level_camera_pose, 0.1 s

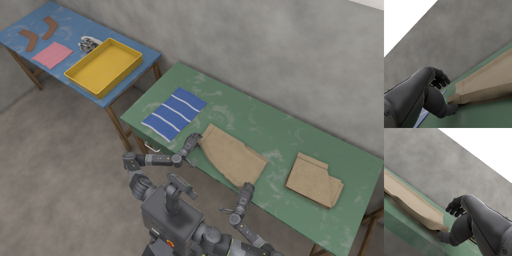R 234 1610 606, 33 62 71, 26 -79 56, 52, tips 15 13 124, 21 80 125, 4 80 125, -12 81 122, -27 83 109. L -46 1613 955, 46 62 64, -36 79 -50, 53, tips 15 -12 124, 21 -80 125, 4 -81 125, -13 -81 121, -28 -83 110. Base. Camera 2458, -5 83 55, 100 6 0
R558903402533562571526421556052t500500500i500500500m500500500r500500500l500500500 L489903489546562564464579450053t500500500i500500500m500500500r500500500l500500500 B500500500

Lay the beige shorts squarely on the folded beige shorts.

R561902399530562572524422558052l500499500 L485902489547563562461578450053
